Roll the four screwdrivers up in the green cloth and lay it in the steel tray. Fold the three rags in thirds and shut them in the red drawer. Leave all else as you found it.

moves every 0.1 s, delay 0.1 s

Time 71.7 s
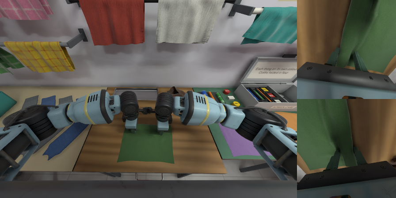C549 R515634309500600500502500600044e590578288 L481633314500600500498500400044e408576290 E500548

R500500500500500500497 L500500500500500500497
hold
R500500501500500500497 L500500501500500500497
hold
R500500500 L500500500
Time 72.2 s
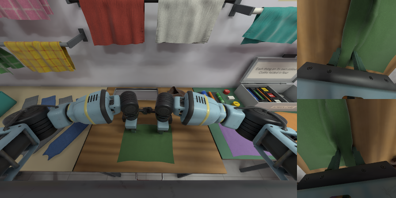C549 R515634310500600500502500600038e590578288 L481633314500600500498500400038e408576290 E500548

hold
R500500500500500500497 L500500500500500500497
hold
R500500500500500500497 L500500500500500500497
hold
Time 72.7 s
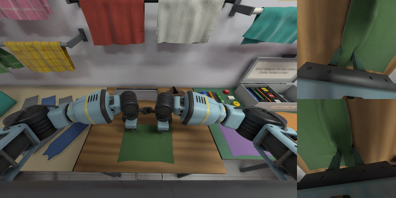C549 R515634310500600500502500600035e590578288 L481633314500600500498500400035e408576290 E500548

hold
hold
R500500500500500500497 L500500500500500500497
hold
R500501501500500500497 L500500500500500500497
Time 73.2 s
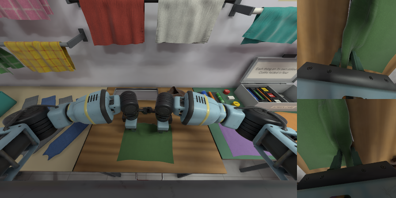C549 R515634310500600500502500600029e590578288 L481633314500600500498500400029e408576290 E500548

hold
R500501500500500500497 L500500500500500500497
hold
R500500500500500500497 L500500500500500500497
hold
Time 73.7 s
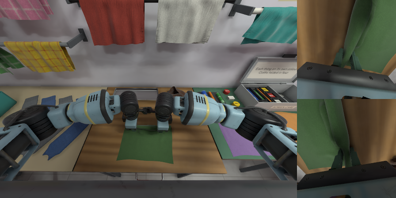C549 R515634310500600500502500600023e590578288 L481633314500600500498500400023e408576290 E500548

R500500500500500500497 L500500500500500500497
hold
R500500500500500500497 L500501500500500500497
hold
L500500501
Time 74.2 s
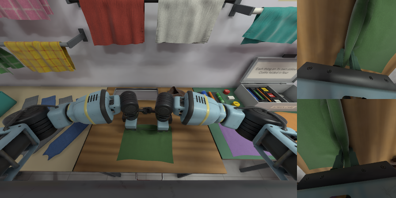C549 R515634310500600500502500600018e590578288 L481633314500600500498500400018e408576290 E500548

hold
hold
hold
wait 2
R500498501504500500500 L500498501504499500500
R500495501508500500500 L500495500508499500500
